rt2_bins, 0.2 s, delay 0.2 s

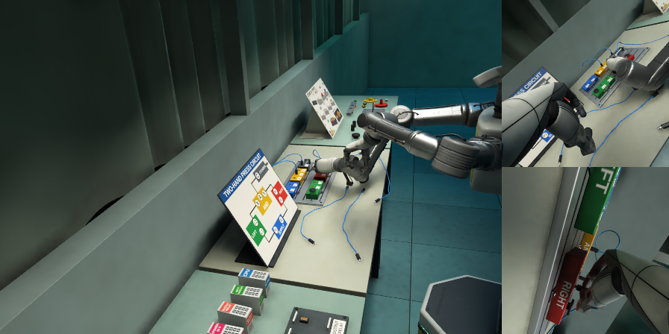R 778 72 62, 51 -81 -31, 85 53 2, 0, tips 18 41 122, 19 60 123, 7 49 68, -11 47 60. L 505 359 211, 0 0 -100, -99 11 0, 12, tips 16 -30 122, 18 -71 124, 7 -47 80, -11 -44 71. Base. Camera 21 1817 899, 51 -76 -40, -85 -52 -8

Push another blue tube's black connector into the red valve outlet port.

0 128 128 123 128 128 128 255 128 128 128 128 128 128 128 128 128 128 128 128 128 128 128 128 128 128 225 128 128 128 128 128 128 128 128 128 128 128 128 128 128 128
